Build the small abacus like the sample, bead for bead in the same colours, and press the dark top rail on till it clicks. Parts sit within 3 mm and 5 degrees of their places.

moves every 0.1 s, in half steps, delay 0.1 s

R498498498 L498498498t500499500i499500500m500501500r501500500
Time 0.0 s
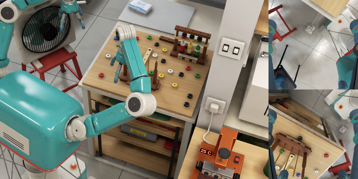C549 R498819553500600500417500555126t500427623i572500623m500572623r428500623e514801492 L433815629500600500583500444126t500573623i573500623m500427623r427500623e367787612

L494500501500496500500t500491500i491500500m500509500r509500500
L483502504500488500500t500488500i488500500m500512500r512500500
L473504507500480500500t500489500i489500500m500511500r511500500
L464506510500474500500t500491500i489500500m500511500r511500500e461498517
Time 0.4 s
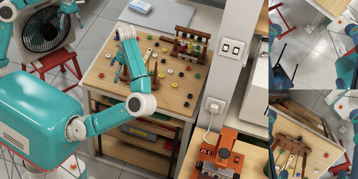C549 R498819553500600500417500555126t500427623i572500623m500572623r428500623e514801492 L431816630500600500586500449113t500563623i563500624m500437624r437500624e365787612

L460508511500470500500t500494500i489500500m500511500r511500500e455500520
L456510515500466500500t500495500i489500500m500511500r511500500e453500518
L456510513500464500500t500495500i489500500m500511500r511500500e451502518
L454510512500464500500t500494500i489500500m500511500r511500500e453508522
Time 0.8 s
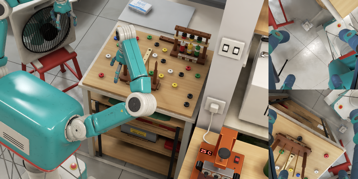C549 R498819553500600500417500555126t500427623i572500623m500572623r428500623e514801492 L422818633500600500596500471093t500555624i551500623m500449623r449500623e356787616

L454510514500466500500t500493500i489500500m500511500r511500500e455512524
R500496500 L456510515500466500500t500492500i495500500m500505500r505500500e455512524
L456510513500464500500t500491500i495500500m500505500r505500500e457512523
L454510512500464500500t500491500i496500500m500504500r504500500e458512517
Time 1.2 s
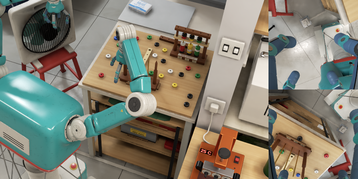C549 R498819553500600500417500555126t500427623i572500623m500572623r428500623e514801492 L413821636500600500600500497075t500547624i541500624m500459624r459500624e346789621

L454510514500464502500t500501499i496500499m500504499r504500499e458514513
L454510514500466502500t500488497i478500494m500522494r522500494e458516515
L454510514500466500500t500496500i499500500m500501500r501500500e458514513
L456510515500464500500t500486498i485500496m500515496r515500496e458516513
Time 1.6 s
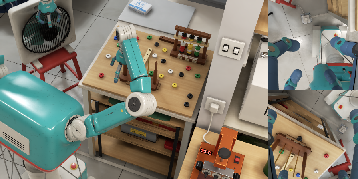C549 R498819553500600500417500555126t500427623i572500623m500572623r428500623e514801492 L403824639500600500597500523055t500538622i530500621m500470621r470500621e336792624

L456510513500464500500t500502501i510500502m500490502r490500502e460520513
L456510513500466500500e460520511
L454510514500466500500e461520509
L454510514500464500500e460522511
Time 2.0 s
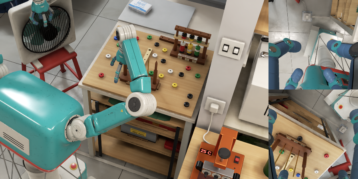C549 R498819553500600500417500555126t500427623i572500623m500572623r428500623e514801492 L393826643500600500588500548058t500537623i535500623m500466623r465500623e327796627

R498498498 L454510514500464502500e463524509
L456510515500466502500
L456510513500466500500
L454510512500466500500e463526507
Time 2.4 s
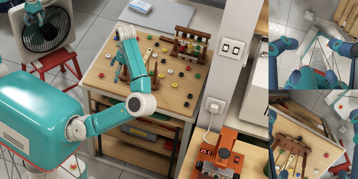C549 R498819553500600500417500555126t500427623i572500623m500572623r428500623e514802492 L384829646500600500572501570062t500538623i538500623m500462623r462500623e319800628

L454510514500464500500
L456510515500464500500
L456510513500466500500
L456510513500466502500e467528504
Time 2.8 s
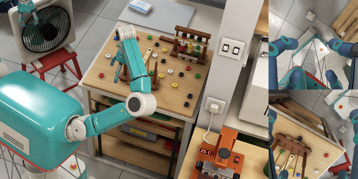C549 R498819553500600500417500555126t500427623i572500623m500572623r428500623e514801492 L374832649500600500551500586062t500538623i538500623m500462623r462500623e311806629

L454510514500464502500e469530504
L454512514500464500500
L458510513502468500500
L464506510500472500500
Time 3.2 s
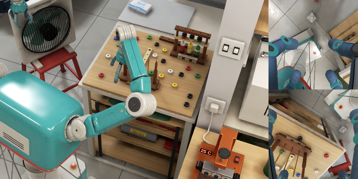C549 R498819553500600500417500555126t500427623i572500623m500572623r428500623e514801492 L364835653500600500526500597062t500538623i538500623m500462623r462500623e304812629

L473504509500478500500
L481502506500486500500
L488500502500492500500e494512503
hold
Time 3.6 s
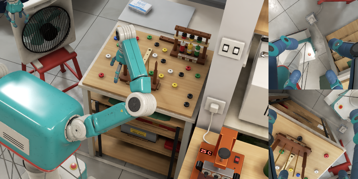C549 R498819553500600500417500555126t500427623i572500623m500572623r428500623e514801492 L359836655501600500512500599062t500538623i538500623m500462623r462500623e299815629

hold
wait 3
L498496498
hold
hold
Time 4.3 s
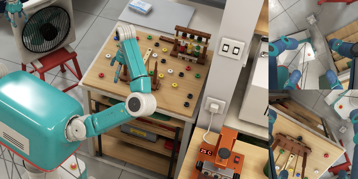C549 R498819553500600500417500555126t500427623i572500623m500572623r428500623e514801492 L359836655500600500511500599062t500538623i538500623m500462623r462500623e299816629

hold
R498492498 L498492498
R499480496e497482496 L498480498e501490504
R497466496e495466493 L499466496502500500500e500474502
R497454496502500498500e495456493 L497454496e500460498
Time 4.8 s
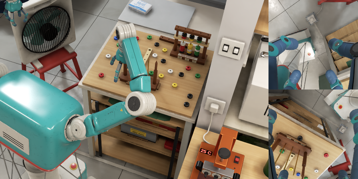C549 R498816553500600500417500555126t500427623i572500623m500572623r428500623e514800492 L359833654500600500511500599062t500538623i538500623m500462623r462500623e299815629

R498446498e494456499 L499446496e502454496
R500446500e494456503 L500444500e504454499
R500452500e496458501 L500450500e502458498
R498456498e496460498 L498456498e500460498
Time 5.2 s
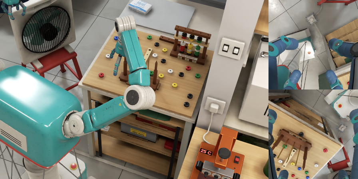C549 R498805552501600501417500555126t500427623i572500623m500572623r428500623e513790492 L358822654500600500511500599062t500538623i538500623m500462623r462500623e300806629

R498458498e496460498 L498458498e500460498
R500460498e498460498 L500460500e500460498
R500458500e498460500 L500458500e500460498
R500458500e498460500 L500458500e500460498
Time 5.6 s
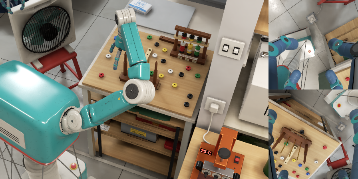C549 R498796552501600501417500555126t500427623i572500623m500572623r428500623e512781491 L358813654500600500511500599062t500538623i538500623m500462623r462500623e300797628

R500458500e498460500 L500458500e500460498
R500458500e498460500 L500458500e502460500
R500464500e498460498 L500464500e500462498
R500476500498500502500e501468496 L500478500e496468498
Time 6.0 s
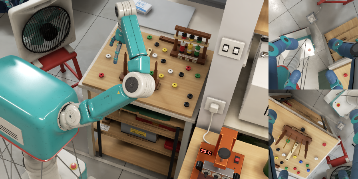C549 R498788553501600501417500555126t500427623i572500623m500572623r428500623e511772491 L359805654500600500511500599062t500538623i538500623m500462623r462500623e300788628

R500492500 L500490500
R502498500500500500500
hold
R498494498
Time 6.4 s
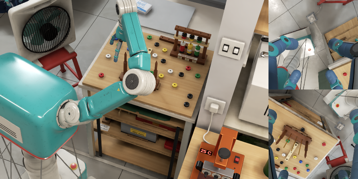C549 R499786553500600500417500555126t500427623i572500623m500572623r428500623e511768491 L359803655500600500511500599062t500538623i538500623m500462623r462500623e300784628

hold
B500500499
B498500493
B494500482
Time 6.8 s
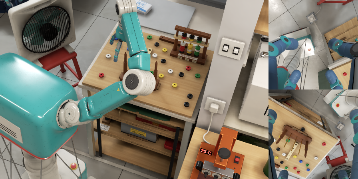C549 R498786553501600501417500555126t500427623i572500623m500572623r428500623e511768491 L359803655500600500511500599062t500538623i538500623m500462623r462500623e300784628

B490500469
L499496494500500500500 B487499457
B484498447
R502498498 B481498436
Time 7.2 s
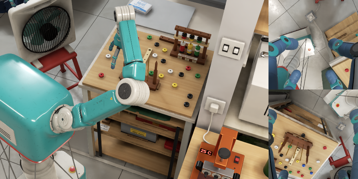C549 R497786540501600501422500562126t500427623i572500623m500572623r428500623e506768480 L367803653500600500520500598062t500538623i538500623m500462623r462500623e305784631

L502498500 B479497425
B477496416
B476494406
B475494397
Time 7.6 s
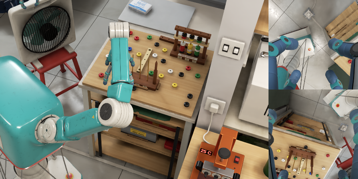C549 R491786516501600500433500574126t500427623i572500623m500572623r428500623e491768456 L382803649500600500536500593062t500538623i538500623m500462623r462500623e316784637

R500498498 L502496498 B476492394
R498498498 B478490397
B480489401
B482488405
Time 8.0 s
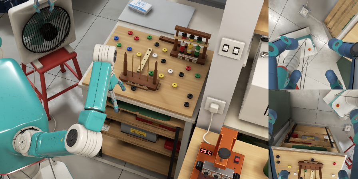C549 R480786486501600500450500587126t500427623i572500623m500572623r428500623e467769428 L402803640500600500555500584062t500538623i538500623m500462623r462500623e335784643

B484486414
B486484425
R502498502 L498498502 B489483435
B493482448
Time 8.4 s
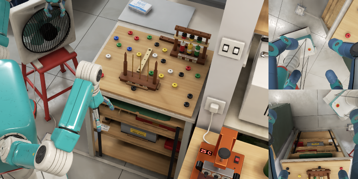C549 R469786468501600500465500594126t500427623i572500623m500572623r428500623e445769411 L417803632500600500568500574062t500538623i538500623m500462623r462500623e352784645

B497480467
R502498502 B505479481
L498500502 B517478482
B530478485
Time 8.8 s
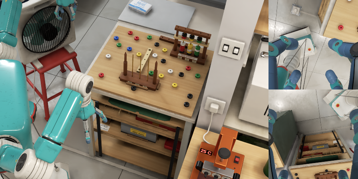C549 R464786456501600500477500597126t500427623i572500623m500572623r428500623e432769403 L431803626501600500576500565062t500538623i538500623m500462623r462500623e368784646

B542479482
B552479472
B558479464
B560479461
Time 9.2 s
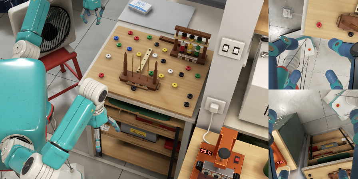C549 R477786448501600500489500599126t500427623i572500623m500572623r428500623e437768399 L466803620500600500583500555062t500538623i538500623m500462623r462500623e402784648

B558478464
B552477472
L498496500 B543477482
B531476493
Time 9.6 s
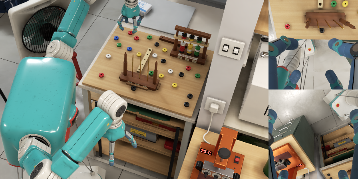C549 R491786436501600500505500600126t500427623i572500623m500572623r428500623e443768394 L508803608500600500591500541062t500538623i538500623m500462623r462500623e450784646

R494496501 B516475506
L490494503
R492494503
hold
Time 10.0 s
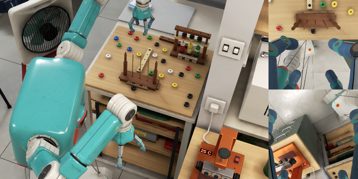C549 R497786435501600500506500600126t500427623i572500623m500572623r428500623e449768393 L515803607500600500592500540063t500538623i538500623m500462623r462500623e463784644

hold
L500498498
hold
hold
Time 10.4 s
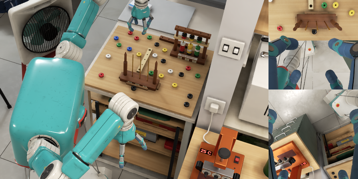C549 R498786436501600500505500600126t500427623i572500623m500572623r428500623e451768393 L515803607500600500591500540063t500538623i538500623m500462623r462500623e462784644

hold
hold
hold
L512514504 B500500500
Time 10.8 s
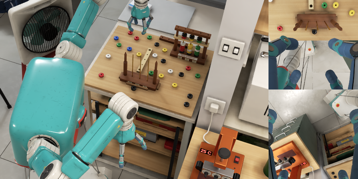C549 R498786436501600500505500600126t500427623i572500623m500572623r428500623e451768393 L514803607500600500591500540063t500538623i538500623m500462623r462500623e462784645

L528534506500502500500
L545552508
R494496497 L552560505500504500500
R486494496 L556568505500506498500
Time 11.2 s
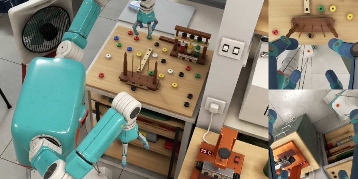C549 R499786436500600500505500600126t500427623i572500623m500572623r428500623e452768393 L522812609499600500592501540063t500538623i538500623m500462623r462500623e464786645

R496498498 L563578508
L565580512500504500500
R500498502 L563578512
L559576512500504498500e538518485
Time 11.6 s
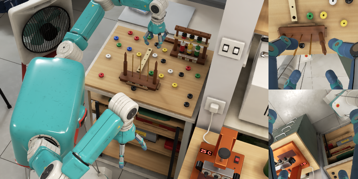C549 R498786435501600500505500600126t500427623i572500623m500572623r428500623e451769393 L536829610499600500593501536063t500538623i538500623m500462623r462500623e471790643

R499496504 L558576516500504498500e536518484
L563576514500504498500
R500498500 L563578512
L563578510500504498500
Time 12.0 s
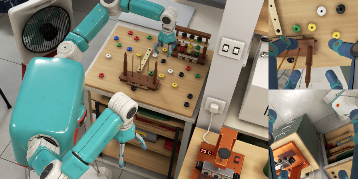C549 R498786436501600500505500600126t500427623i572500623m500572623r428500623e451768393 L550847613500600500594500533063t500538623i538500623m500462623r462500623e480794639

L563576510500504498500
L563576512500504500500
L563576512500504500500
L555566509500504498500
